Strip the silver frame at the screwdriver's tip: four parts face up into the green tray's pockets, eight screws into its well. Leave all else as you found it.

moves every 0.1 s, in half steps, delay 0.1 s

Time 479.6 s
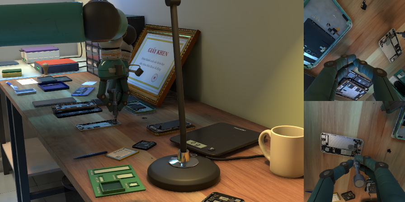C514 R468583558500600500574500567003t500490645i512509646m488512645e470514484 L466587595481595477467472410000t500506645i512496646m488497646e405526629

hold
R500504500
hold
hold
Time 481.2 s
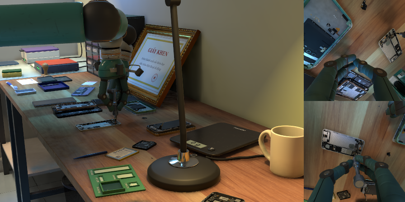C514 R468583558500600500571500570003t500490645i512509646m488512645e470514484 L466587595481595477467472410000t500506645i512496646m488497646e405526629

R500502500
R500504500
R500506500i500492497
Rt500516492i500491496m500484493
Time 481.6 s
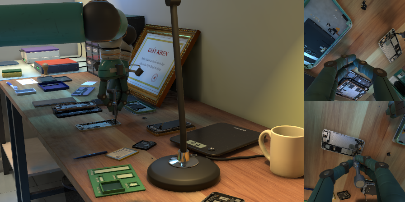C514 R467583558500600500571500570004t500490645i512510646m488513646e470514484 L466587595481595477466472410000t500506645i512496646m488497646e405526629

Rt500518491i500489495m500482492
Rt500520489i500488494m500481491
Rt500521489i500487494m500480491
hold
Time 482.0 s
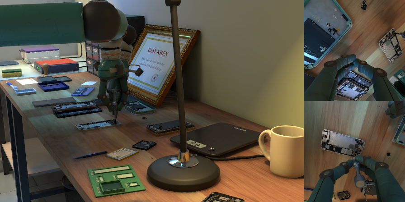C514 R467583558500600500571500570003t500491645i512510646m488512645e470514484 L466587595481595477467472410000t500506645i512496646m488497646e405526629

hold
hold
hold
hold
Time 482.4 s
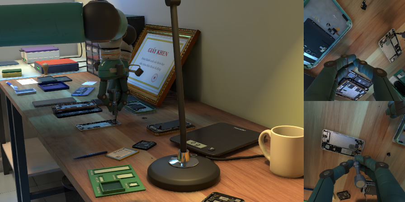C514 R467583558500600500571500570003t500491645i512510646m488512645e470514484 L466587595481595477467472410000t500506645i512496646m488497646e405526629

hold
hold
hold
hold
R500504498500470500500e500496498
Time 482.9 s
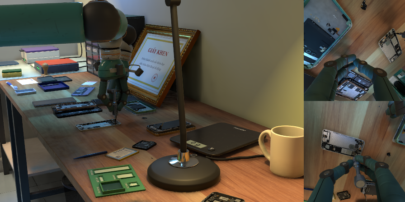C514 R467583558500600500571500570003t500491645i512510646m488512645e470514484 L466587595481595477466472410000t500506645i512496646m488497646e405526629

R499504496500438500500
R499504496500414500500
R502504498498402502500
R502504498498396500500e500498500
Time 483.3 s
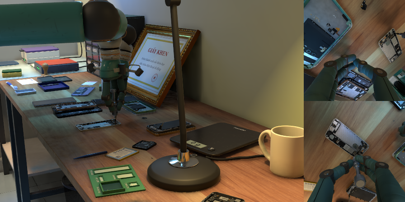C514 R467583558501600500531500595003t500491645i512510646m488512645e470514484 L466587595481595477467472410000t500506645i512496646m488497646e405526628

R501504496500394500500
R501504496500394500500
R504504497498394500500
R502504498498394500500e500498500
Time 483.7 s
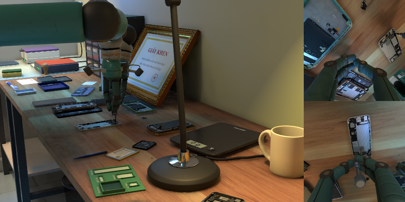C514 R468583557501600500448500586003t500491645i512510646m488512645e470514483 L466587595481595477466472410000t500506645i512496646m488497646e405526628

R502504498498402500500
R502504498500436500500
hold
hold
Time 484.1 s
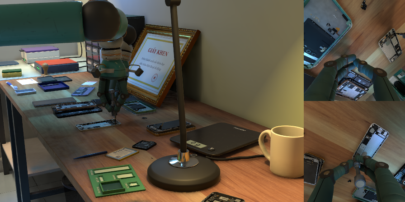C514 R468583557501600501415500553003t500491645i512510646m488512645e470514483 L466587595481595477466472410000t500506645i512496646m488497646e405526628

hold
hold
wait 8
R500504500498470500500
R502504500498438500500
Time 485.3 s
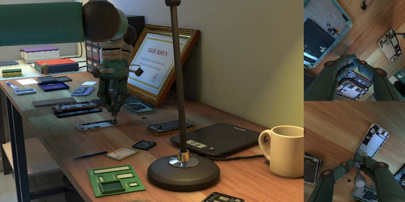C514 R468583557501600501414500551003t500491645i512510646m488512645e470514483 L466587595481595477467472410000t500506645i512496646m488497646e405526628

R502504500498414500500e500498502
R502504500498402500500
R502504500498396500500
R502504502498396500500
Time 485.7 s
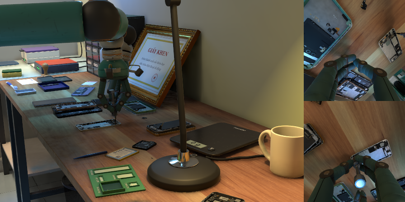C514 R469583557501600500402501480003t500491645i512510646m488512645e470514483 L466587595481595477466472410000t500506645i512496646m488497646e405526629

R502504502498396500500e499498506
R502504502498394502500
R502504502500394502500
R500504502500402500500
